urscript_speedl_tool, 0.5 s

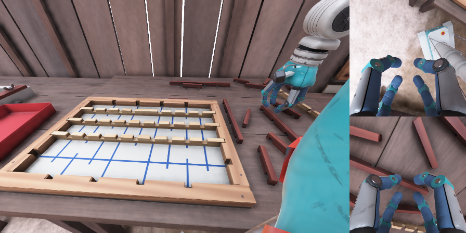R 311 214 335, -3 100 5, 26 -4 96, 31, tips 0 -23 123, 22 0 123, 0 22 123, -22 0 123. L -435 52 -65, 1 100 -1, 39 0 92, 31, tips 0 22 123, 22 0 123, 0 -22 123, -22 0 123. Base. Head -43 38. Camera 278, 0 61 79, 100 0 0

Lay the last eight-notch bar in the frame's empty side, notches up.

speedl(in_tool([-0.239, 0.059, 0.001, 0.02, -0.07, 0.60]), a=5) # right
rq_move(191) # right
set_thumb([0.000, 0.000, 0.000]) # right
set_index([0.000, 0.000, 0.000]) # right
set_middle([0.000, 0.000, 0.000]) # right
set_ring([0.000, 0.000, 0.000]) # right
speedl(in_tool([0.000, 0.000, 0.000, 0.00, 0.00, 0.00]), a=5) # left
rq_move(192) # left
set_thumb([0.000, 0.000, 0.000]) # left
set_index([0.000, 0.000, 0.000]) # left
set_middle([0.000, 0.000, 0.000]) # left
set_ring([0.000, 0.000, 0.000]) # left
set_base([0.000, 0.000, 0.000])
set_head([0.00, 0.00])
